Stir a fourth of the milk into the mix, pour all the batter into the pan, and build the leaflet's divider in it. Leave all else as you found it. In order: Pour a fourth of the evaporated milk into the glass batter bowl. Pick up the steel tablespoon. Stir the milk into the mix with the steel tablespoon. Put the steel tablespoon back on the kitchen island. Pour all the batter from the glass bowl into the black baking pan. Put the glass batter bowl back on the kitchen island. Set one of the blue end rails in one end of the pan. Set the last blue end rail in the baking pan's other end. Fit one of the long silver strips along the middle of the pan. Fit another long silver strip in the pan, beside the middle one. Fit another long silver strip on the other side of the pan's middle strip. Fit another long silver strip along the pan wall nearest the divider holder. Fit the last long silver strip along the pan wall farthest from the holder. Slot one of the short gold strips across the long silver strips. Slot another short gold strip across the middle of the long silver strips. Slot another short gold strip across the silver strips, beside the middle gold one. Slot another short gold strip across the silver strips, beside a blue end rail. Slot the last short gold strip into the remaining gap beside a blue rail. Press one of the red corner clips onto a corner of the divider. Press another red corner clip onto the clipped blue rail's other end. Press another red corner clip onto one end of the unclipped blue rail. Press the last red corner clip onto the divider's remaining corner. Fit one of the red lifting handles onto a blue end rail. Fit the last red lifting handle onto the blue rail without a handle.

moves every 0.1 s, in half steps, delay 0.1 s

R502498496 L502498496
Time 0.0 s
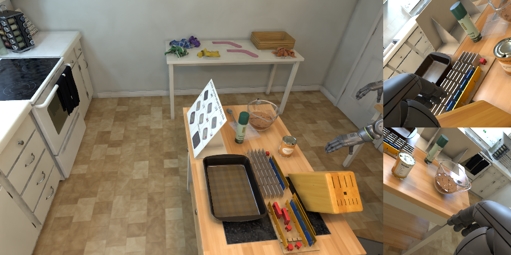C540 R744669522500600500404500528081t513490603i518589604m503590605r489590602l476588586e822664485 L667682437500600500596500472081t513510603i518411604m503410605r489410602l476412586e733667374

R502496496
R501492497e498494501 L501492497e499496503
R501484497e498486501 L501486497e499488503
R501476497e498476501 L501476497e498478501
R502468496e500470500 L502470496e498470501
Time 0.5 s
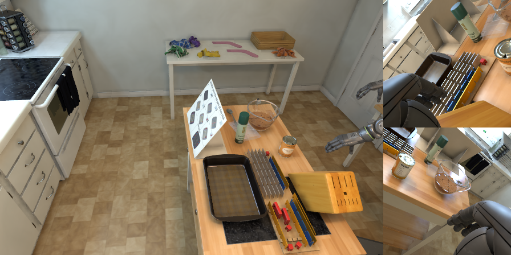C540 R744668522500600500404500528081t513490603i518589604m503590605r489590602l476588586e822663485 L667681437500600500596500472081t513510603i518411604m503410605r489410602l476412586e732666374

R502460496e500462500 L502460496e498462501
R502452496e498454501 L502454496e498456501
R501446497e497450502 L502446496e498452504
R501440497e494446501 L502440496e498454508
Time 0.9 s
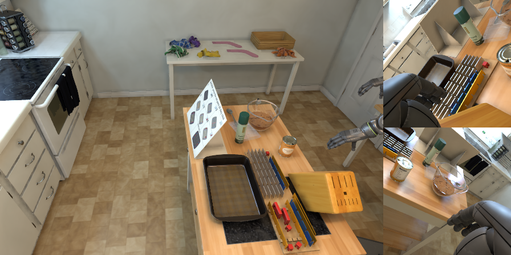C540 R744662522500600500404500528081t513490603i518589604m503590605r489590602l476588586e822657485 L667675437500600500596500472081t513510603i518411604m503410605r489410602l476412586e732659374

R501438497e494446501 L501438497e496454509
R502436496e493444497 L502438499e496454509
R503442498e497446499 L502442499e499450505
R503442498e497446499 L502442496e499450503
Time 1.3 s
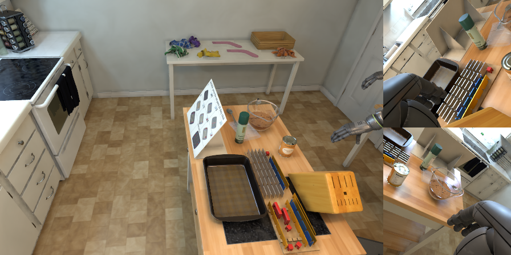C540 R744652522500600500404500528081t513490603i518589604m503590605r489590602l476588586e821647485 L667665437500600500596500472081t513510603i518411604m503410605r489410602l476412586e732651375

R502444496e498446501 L502444496e499448503
R502444496e498446501 L502444496e498448501
R501446497e498446501 L502446496e499448503
R501448497e500450504 L502448496e500448500
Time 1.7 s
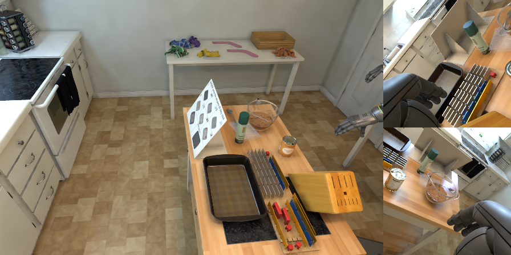C540 R745642522500600500404500528081t513490603i518589604m503590605r489590602l476588586e821638484 L667655437500600500596500472081t513510603i518411604m503410605r489410602l476412586e732642375

R501446497e498448501 L502446496e499448503
R502446496e499448503 L502448496e498448501
R502444496e497446499 L502444496e499450503
R502446496e498448501 L502446496e499450503
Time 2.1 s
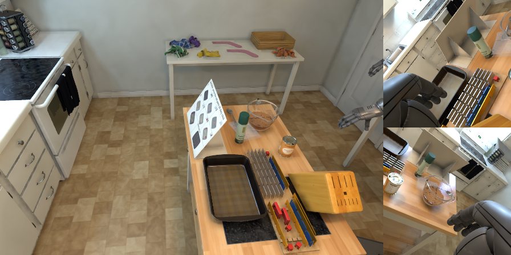C540 R744633522500600500404500528081t513490603i518589604m503590605r489590602l476588586e821629484 L667646437500600500596500472081t513510603i518411604m503410605r489410602l476412586e732633375

R502446496e499450503 L502448496e499450503
R502444496e497446499 L501446497e498450504
R502446496e499448503 L501446497e498448501
R502442496e497444499 L502444496e498448504
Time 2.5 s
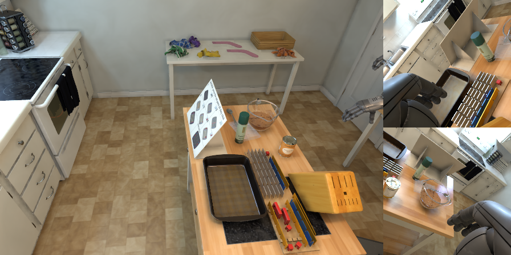C540 R744624522500600500404500528081t513490603i518589604m503590605r489590602l476588586e821620484 L667637437500600500596500472081t513510603i518411604m503410605r489410602l476412586e732624375

R502446496e499448503 L502446496e498448501
R502446496e499448503 L502446496e498448501
R502446496e498448501 L502446496e499448503
R501446497e497448502 L502446496e499448503
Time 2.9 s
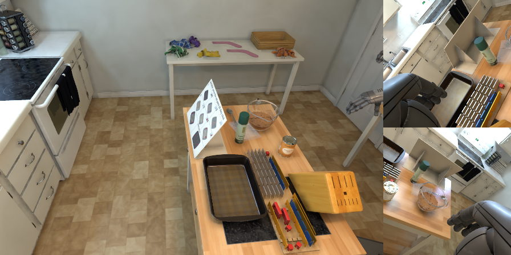C540 R744615522500600500404500528081t513490603i518589604m503590605r489590602l476588586e821610484 L667628437500600500596500472081t513510603i518411604m503410605r489410602l476412586e732614375

R501442497e496446498 L502444496e499450503
R502446496e498448501 L502446496e498448501
R502444496e498446501 L502446496e499448503
R502444496e498448501 L502446496e499448503
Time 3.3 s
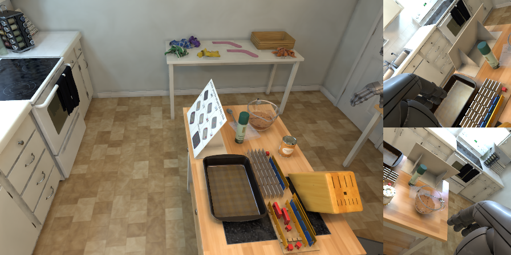C540 R744605522500600500404500528081t513490603i518589604m503590605r489590602l476588586e821601484 L667618437500600500596500472081t513510603i518411604m503410605r489410602l476412586e732605375

R502444496e498446501 L502444496e498450504
R502444496e498448501 L502444496e498450504
R502446496e499448503 L502446496e498448501
R502444496e498446501 L502446496e498448501
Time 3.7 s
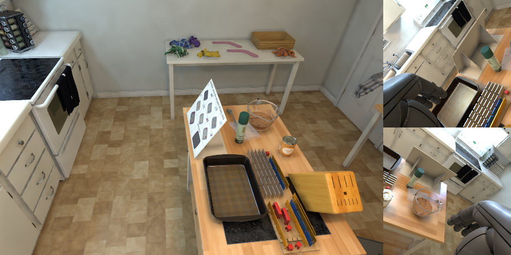C540 R744596522500600500404500528081t513490603i518589604m503590605r489590602l476588586e821592484 L667609437500600500596500472081t513510603i518411604m503410605r489410602l476412586e732596375

R502444496e498446501 L502444496e499448503
R502444496e498446501 L502446496e499448503
R502444496e497446502 L502444496e499448503
R502446496e498448504 L502446496e498448501
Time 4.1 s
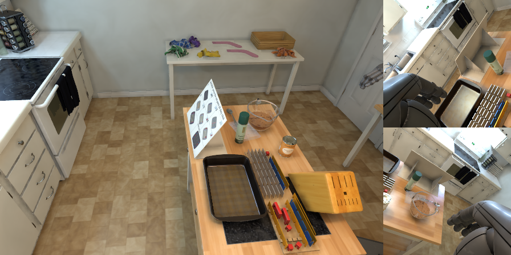C540 R744587522500600500404500528081t513490603i518589604m503590605r489590602l476588586e821582484 L667600437500600500596500472081t513510603i518411604m503410605r489410602l476412586e732586375

R502446496e499448503 L502446496e498448501
R502446496e499448503 L502448496e498448501
R502448496e499448503 L502450496e500446500
R502454496e504450502 L502454496e501444495
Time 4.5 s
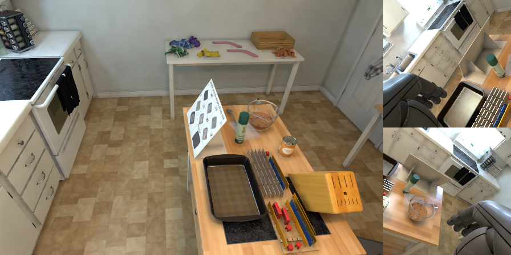C540 R744578522500600500404500528081t513490603i518589604m503590605r489590602l476588586e821573485 L667591437500600500596500472081t513510603i518411604m503410605r489410602l476412586e732577375

R502462496e504456502 L501462495e501450495
R502470496e501466502 L501470495e501464497
R501478495e498478501 L504480495e498480501
L502486496e499492503
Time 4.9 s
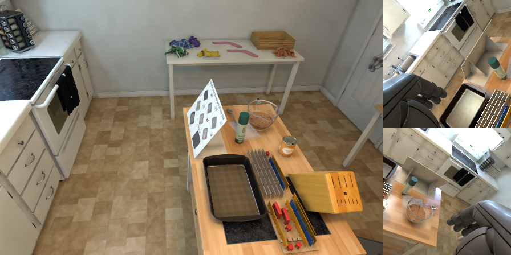C540 R745571522500600500404500528081t513490603i518589604m503590605r489590602l476588586e822565485 L667584437500600500596500472081t513510603i518411604m503410605r489410602l476412586e733568374

hold
hold
R502496496
hold
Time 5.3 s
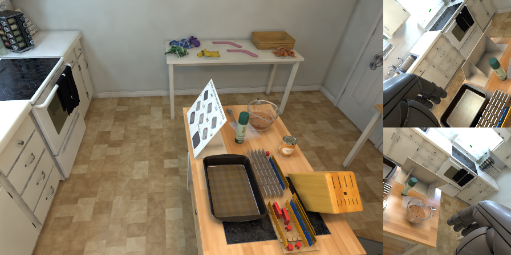C540 R744570522500600500404500528081t513490603i518589604m503590605r489590602l476588586e822564485 L667583437500600500596500472081t513510603i518411604m503410605r489410602l476412586e733566374

hold
hold
E501504
E503524
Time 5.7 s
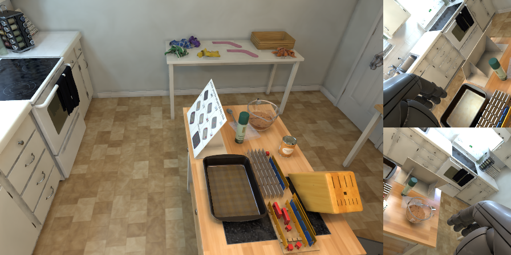C540 R744570522500600500404500528081t513490603i518589604m503590605r489590602l476588586e822564485 L667582437500600500596500472081t513510603i518411604m503410605r489410602l476412586e733566374

E507554
E510583
E512596
E510588
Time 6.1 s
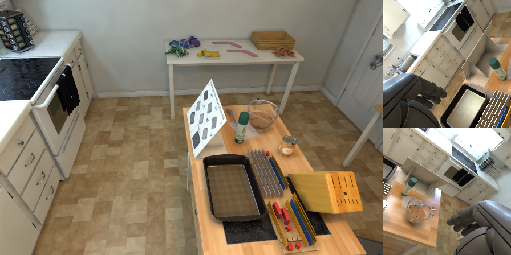C540 R744570522500600500404500528081t513490603i518589604m503590605r489590602l476588586e822564485 L667582437500600500596500472081t513510603i518411604m503410605r489410602l476412586e733566374

E507559
hold
hold
hold
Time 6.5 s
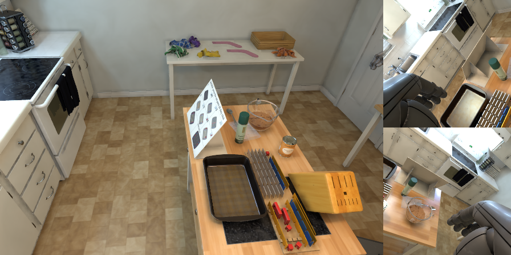C540 R744569522500600500404500528081t513490603i518589604m503590605r489590602l476588586e822564485 L667582437500600500596500472081t513510603i518411604m503410605r489410602l476412586e733566374

hold
hold
R503498496
hold
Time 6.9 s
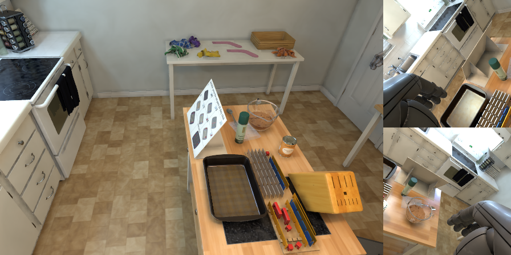C540 R744569522500600500404500528081t513490603i518589604m503590605r489590602l476588586e822564485 L667582437500600500596500472081t513510603i518411604m503410605r489410602l476412586e733566374

B501498501
B503493503
B505487506
B508482509
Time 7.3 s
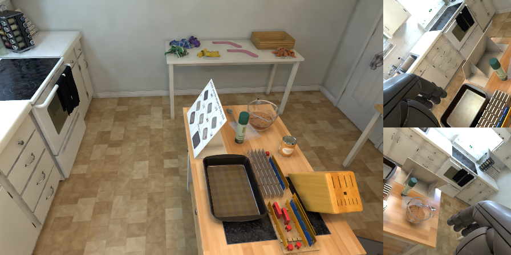C540 R744569522500600500404500528081t513490603i518589604m503590605r489590602l476588586e821564486 L667582437500600500596500472081t513510603i518411604m503410605r489410602l476412586e732567375

B510477511
B513471513
L503500501 B515466515
B517462517
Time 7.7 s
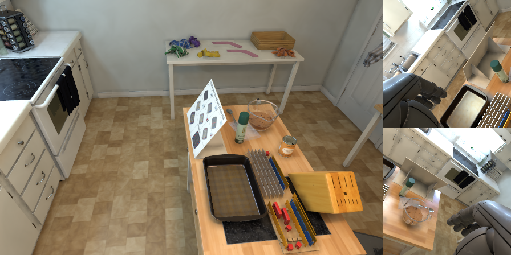C540 R738569531500600500403500525081t513490603i518589604m503590605r489590602l476588586e817564497 L664582443500600500597500475081t513510603i518411604m503410605r489410602l476412586e731567384

B518459519
B520455521
B522451523
B523448524
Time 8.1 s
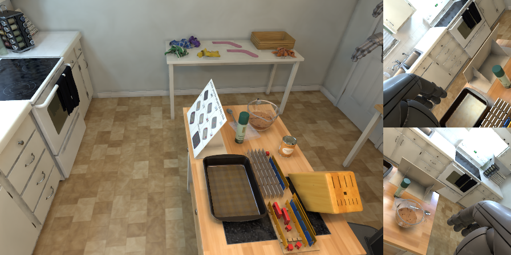C540 R728569547500600500402500519081t513490603i518589604m503590605r489590602l476588586e808564517 L659582455500600500598500481081t513510603i518411604m503410605r489410602l476412586e729567399

B524446525
B526444526
B527442527
B526441527
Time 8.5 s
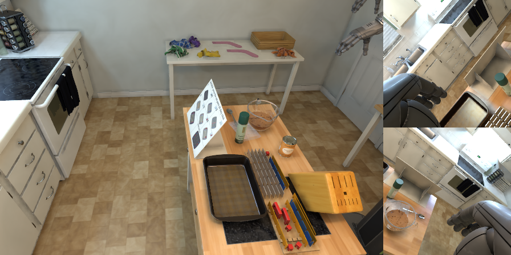C540 R712569566500600500401500512081t513490603i518589604m503590605r489590602l476588586e795564542 L650583469500600500599500488081t513510603i518411604m503410605r489410602l476412586e725567418

B526440528
B527440528
B527441527
B526443527
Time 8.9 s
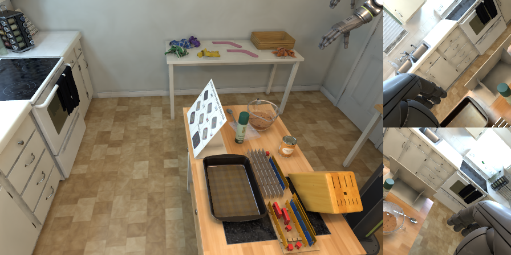C540 R694569586500600500400500503081t513490603i518589604m503590605r489590602l476588586e778564569 L640582484500600500600500497081t513510603i518411604m503410605r489410602l476412586e719566440

B526444526
B525445525
B523448524
B522451523
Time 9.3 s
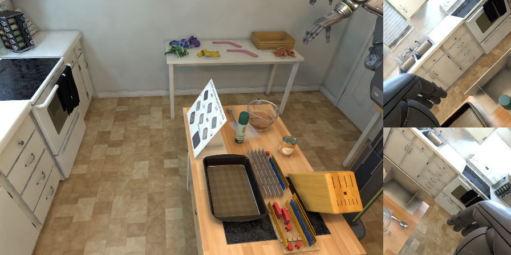C540 R674569603500600500400500495081t513490603i518589604m503590605r489590602l476588586e760564593 L629583498500600500600500504081t513510603i518411604m503410605r489410602l476412586e711566459

B520455521
B518458519
B517462517
B515467516
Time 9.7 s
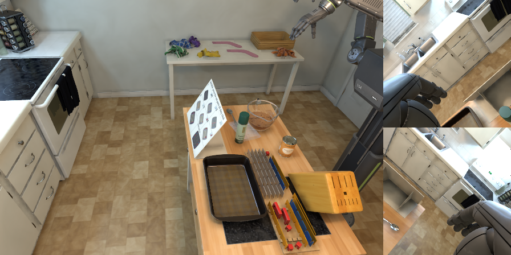C540 R658570617500600500401500489081t513490603i518589604m503590605r489590602l476588586e744564612 L619582508500600500599500511081t513510603i518411604m503410605r489410602l476412586e704566475

B512472514
B510476511
B508481508
B506487506
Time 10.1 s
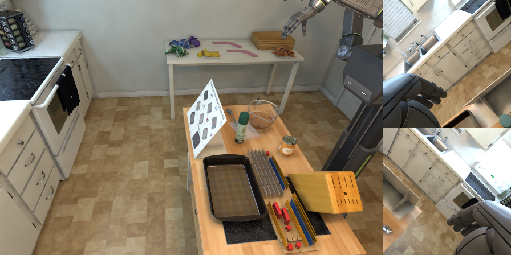C540 R646570624500600500401500485081t513490603i518589604m503590605r489590602l476588586e733564623 L612583514500600500599500515081t513510603i518411604m503410605r489410602l476412586e699566484

B503493503
hold
hold
hold
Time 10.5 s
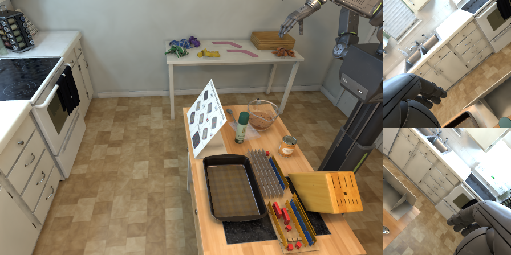C540 R643570627500600500401500484081t513490603i518589604m503590605r489590602l476588586e730564626 L610582516500600500599500516081t513510603i518411604m503410605r489410602l476412586e697566487

hold
hold
hold
R502506500e498506500 L502506500e498508500
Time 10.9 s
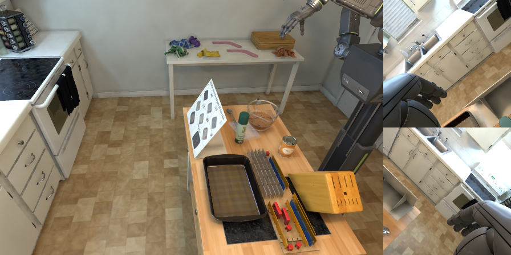C540 R644569626500600500401500484081t513490603i518589604m503590605r489590602l476588586e730564626 L611582516500600500599500516081t513510603i518411604m503410605r489410602l476412586e697566488

R506518496e498520500 L506518496e498522500
R508534494e500538500 L506536494e500538500
R506552494e500550504 L506554494e500548498
R504560496e500554504 L504560496e500552498
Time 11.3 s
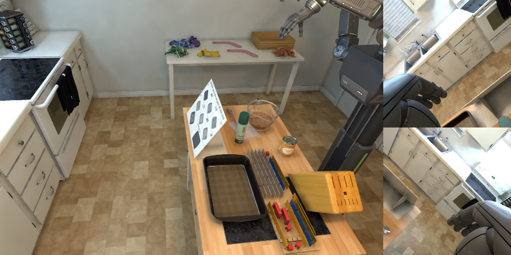C540 R644573626500600500401500484081t513490603i518589604m503590605r489590602l476588586e730567626 L611585516500600500599500516081t513510603i518411604m503410605r489410602l476412586e697569487

R502560498e500556504 L504558498e500552498
R502556500e500554502 L504556500e500552500
R504550498e498552500 L504552498e498554502
R504548498e496552500 L504550496e498554502
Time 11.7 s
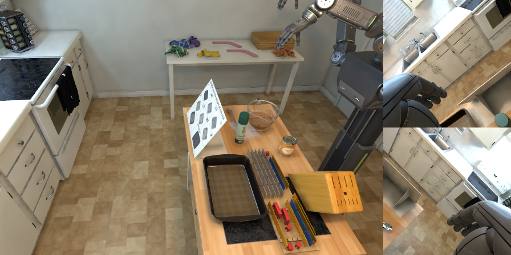C540 R643583626500600500401500484081t513490603i518589604m503590605r489590602l476588586e730576627 L611596516500600500599500516081t513510603i518411604m503410605r489410602l476412586e698578487

R504540496e494550496 L504542496e494556504
R504528496e490540494 L504530498e492552508
L504514498
hold
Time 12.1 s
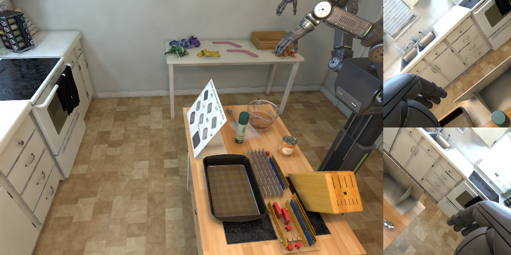C540 R644591626500600500401500484081t513490603i518589604m503590605r489590602l476588586e730585626 L611604516500600500599500516081t513510603i518411604m503410605r489410602l476412586e697587487

hold
hold
E501501
E510510
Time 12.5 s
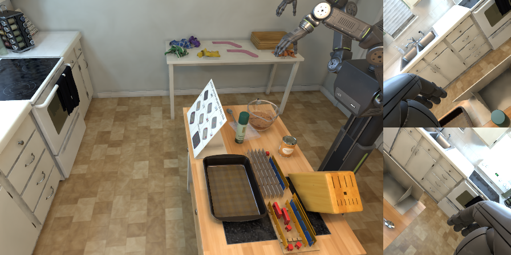C540 R644591626500600500401500484081t513490603i518589604m503590605r489590602l476588586e730586626 L611604516500600500599500516081t513510603i518411604m503410605r489410602l476412586e697588487

E522522
E526526
hold
hold
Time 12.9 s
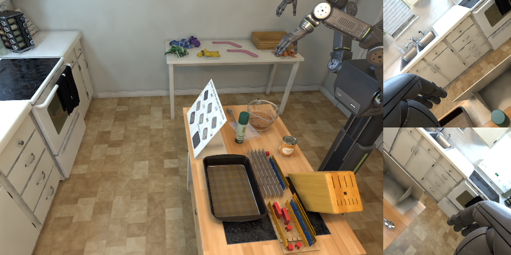C540 R643591626500600500401500484081t513490603i518589604m503590605r489590602l476588586e730586626 L611604516500600500599500516081t513510603i518411604m503410605r489410602l476412586e697588487

hold
hold
hold
hold
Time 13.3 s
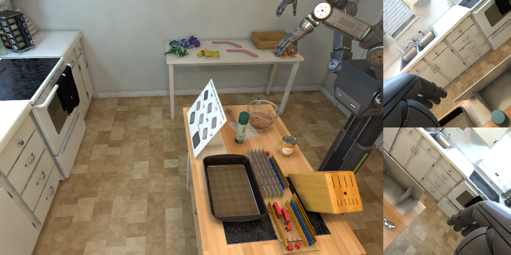C540 R644591626500600500401500484081t513490603i518589604m503590605r489590602l476588586e730586626 L611604516500600500599500516081t513510603i518411604m503410605r489410602l476412586e697588487

hold
hold
Lr500504501
Li501500500m501500500r500524499l501513505
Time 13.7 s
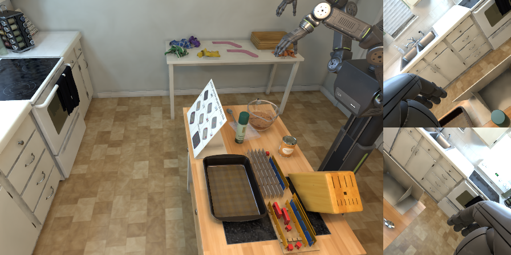C540 R644591626500600500401500484081t513490603i518589604m503590605r489590602l476588586e730586626 L611604516500600500599500516081t513510603i518411604m503410605r489410602l476412586e697588487

Li502500500r501551481l504539502
Lm502500500r502551460l506554482
Lr502531456l505542462
Lr502509470l503518463
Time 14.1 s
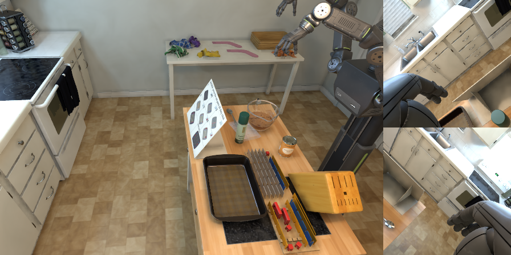C540 R644591626500600500401500484081t513490603i518589604m503590605r489590602l476588586e730586626 L611604516500600500599500516081t513510603i519411604m505410605r491464576l481459581e697588487

hold
Lr500500496l500499495
L504500498l500500498
L502506506508504499500
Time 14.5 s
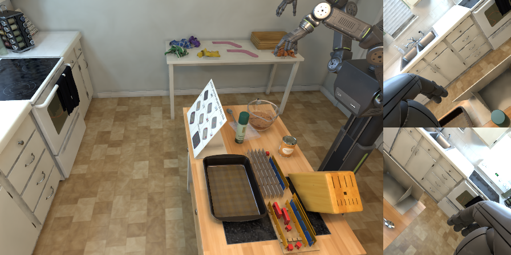C540 R644591626500600500401500484081t513490603i518589604m503590605r489590602l476588586e730586626 L611604516500600500599500516081t513511603i520411604m505410605r492467556l482467552e697588487

L495518522524510498500
L489532543545516493500e482512471
L486538567569522490500e475518456
L487532585595522488500e470524442
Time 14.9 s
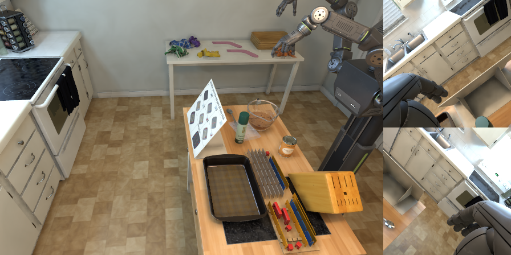C540 R644591626500600500401500484081t513490603i518589604m503590605r489590602l476588586e730586626 L609608522503599516599495509081t513511603i520411604m505410605r491466555l482467551e695589485

L488512593619518484500e465532424
L489478581642508479500e462542407
L481444553658492470500e461554395
L462418502669472459500e465566386
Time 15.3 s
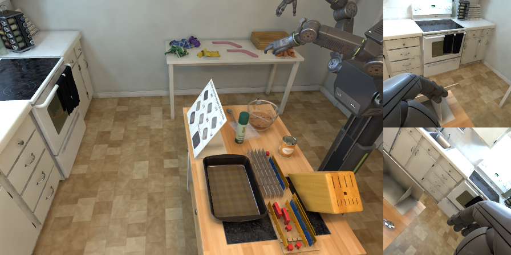C540 R643591626500600500401500484081t513490603i518589604m503590605r489590602l476588586e730586626 L607608539516565574598485492081t513511603i520411604m505410605r491466555l482467551e690594474

L438412438672452443500e470578380
L416436374669438427500e480588376
L403484324658428410500e490594379
L407546296641426393500
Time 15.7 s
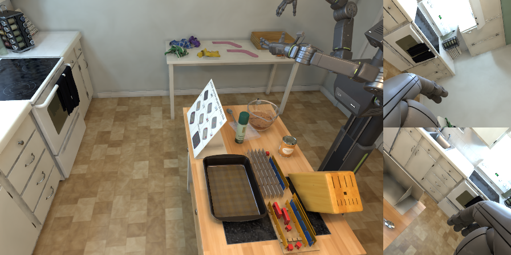C540 R644591626500600500401500484081t513490603i518589604m503590605r489590602l476588586e730586626 L595592530495469595591459491081t513511603i520411604m505410605r491466555l482467551e685605454

L427608295624432380500e511598392
L460654315606442376500e520592403
L498680350586454375500e528588414
L533682388570468382500e535574426
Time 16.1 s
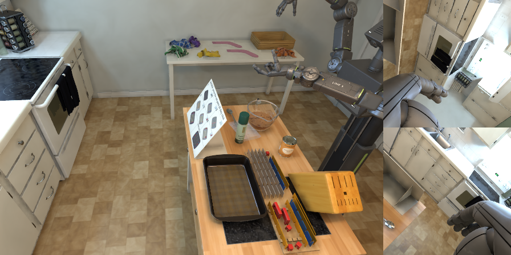C540 R644591626500600500401500484081t513490603i518589604m503590605r489590602l476588586e730586626 L581608495431443544552418475081t513511603i520411604m505410605r491466555l482467551e687621435

L561666424555480393500e536562438
L573638451542490410500e535550450
L572606470531496428500e530540462
L557572486521500449500e517530477
